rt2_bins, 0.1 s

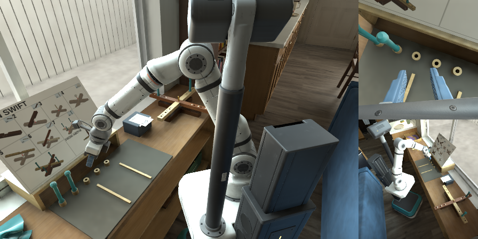R 244 542 144, 13 40 -91, 95 -32 0, 38. Base. Camera -459 363 773, 80 -20 -57, -25 -97 -1

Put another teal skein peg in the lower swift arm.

0 118 137 123 128 129 132 167 128 128 128
